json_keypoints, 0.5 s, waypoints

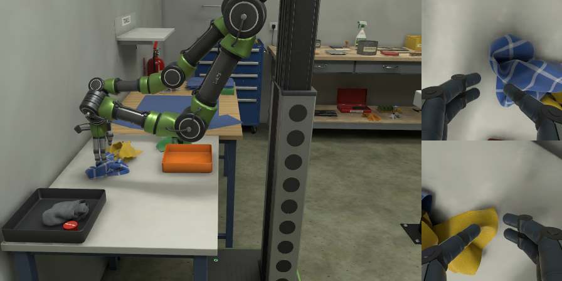R 642 -214 45, 0 0 -100, 50 -87 0, 30, tips 0 -24 145, 12 23 147, -12 23 147. L 589 69 93, 0 0 -100, 17 -99 0, 30, tips 0 24 146, 12 -23 147, -12 -23 147. Base. Camera 180 1397 686, 0 -93 -37, -100 -1 1
{"right": {"points": [641.9, -213.9, 165.4, 629.2, -192.1, 45.4, 654.2, -235.8, 45.4], "thumb": [0.0, -24.1, 145.3], "index": [11.5, 23.3, 146.7], "middle": [-11.5, 23.4, 146.9]}, "left": {"points": [589.7, 69.2, 212.5, 593.7, 44.3, 92.6, 585.2, 93.9, 92.5], "thumb": [0.0, 24.3, 145.6], "index": [11.5, -23.0, 146.8], "middle": [-11.5, -23.2, 146.9]}, "base": [0.0, 0.0, 0.000]}

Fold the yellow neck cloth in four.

{"right": {"points": [633.3, -197.8, 162.8, 620.5, -175.9, 42.8, 645.7, -219.8, 42.7], "thumb": [0.0, -24.2, 145.2], "index": [11.5, 24.0, 147.0], "middle": [-11.5, 24.2, 146.9]}, "left": {"points": [589.6, 69.3, 212.6, 593.6, 44.4, 92.6, 585.2, 93.9, 92.5], "thumb": [0.0, 24.5, 145.9], "index": [11.5, -23.2, 147.2], "middle": [-11.5, -23.1, 147.0]}, "base": [0.0, 0.1, 0.000]}
